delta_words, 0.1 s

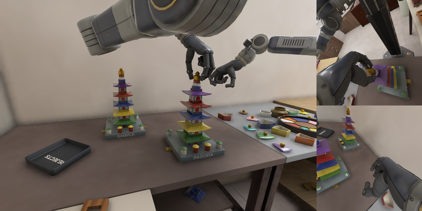R 290 123 698, -21 94 -27, -78 0 62, 24, tips 16 20 106, 17 74 107, 6 44 74, -10 41 66, -22 39 59. L 139 54 542, 0 100 0, -74 0 67, 26, tips 18 -26 124, 24 -69 125, 5 -67 124, -10 -40 61, -22 -40 55. Camera 334, 0 29 96, 100 -1 0

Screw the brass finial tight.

R right 0 open 1t500499500i500500500m500500500r500500499l500500500 L near 1 ccw 12 open 1t498501500i500500500m500499500r500500501l500500501
